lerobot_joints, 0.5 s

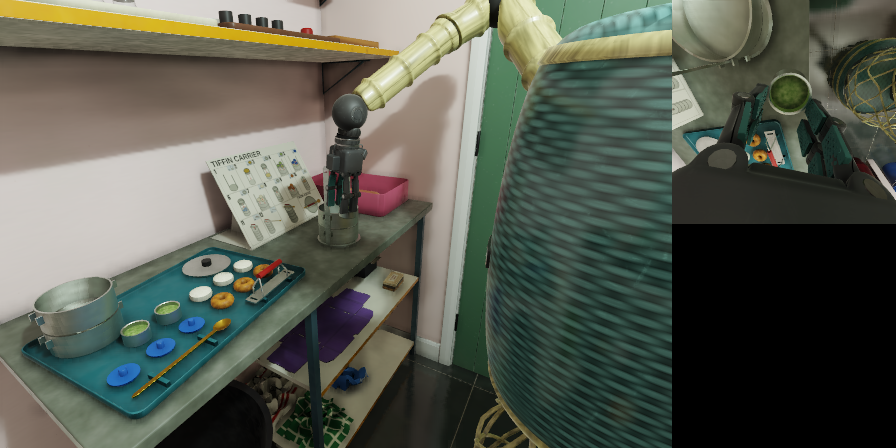R joints 152 49 19 129 -72 -52 -8, 580 -305 174, 10 3 -99, -86 50 -7, 50. Torso joints 609. Base. Camera 192 504 471, 42 -83 -37, -90 -44 -3
{"j1.pos": 152.0, "j2.pos": 48.8, "j3.pos": 19.5, "j4.pos": 129.0, "j5.pos": -72.0, "j6.pos": -52.5, "j7.pos": -8.1, "grip.pos": 45, "t1.pos": 609.1, "forward.pos": 0.0, "left.pos": 0.0, "turn_left.pos": 0.0}

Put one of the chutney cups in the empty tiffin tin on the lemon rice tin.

{"j1.pos": 155.0, "j2.pos": 54.5, "j3.pos": 12.5, "j4.pos": 120.2, "j5.pos": -72.5, "j6.pos": -56.4, "j7.pos": -11.3, "grip.pos": 41, "t1.pos": 609.0, "forward.pos": 0.0, "left.pos": 0.0, "turn_left.pos": 0.0}
